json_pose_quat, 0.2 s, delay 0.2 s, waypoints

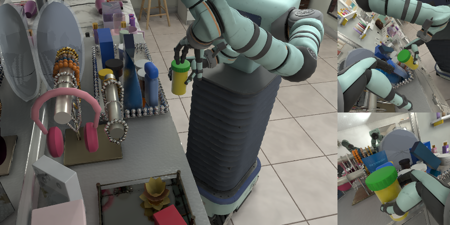R 432 -8 120, 90 14 -42, 16 -99 2, 42, tips 12 11 104, 18 64 105, 3 67 105. L 523 91 241, -2 1 -100, 36 93 0, 79, tips 12 7 104, 17 -85 106, 4 -85 105. Camera 1097 476 648, -61 -48 -63, -64 77 3
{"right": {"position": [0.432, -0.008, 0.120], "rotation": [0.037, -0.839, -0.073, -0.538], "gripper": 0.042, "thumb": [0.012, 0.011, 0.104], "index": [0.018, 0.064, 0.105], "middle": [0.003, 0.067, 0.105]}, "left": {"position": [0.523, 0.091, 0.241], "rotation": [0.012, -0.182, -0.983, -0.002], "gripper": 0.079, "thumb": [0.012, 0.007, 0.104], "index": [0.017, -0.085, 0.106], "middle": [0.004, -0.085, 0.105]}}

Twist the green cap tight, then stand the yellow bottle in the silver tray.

{"right": {"position": [0.390, -0.056, 0.119], "rotation": [-0.051, -0.843, 0.048, -0.534], "gripper": 0.027, "thumb": [0.015, 0.047, 0.093], "index": [0.017, 0.042, 0.099], "middle": [0.004, 0.052, 0.101]}, "left": {"position": [0.523, 0.091, 0.240], "rotation": [0.011, -0.182, -0.983, -0.003], "thumb": [0.012, 0.007, 0.105], "middle": [0.003, -0.085, 0.105]}}
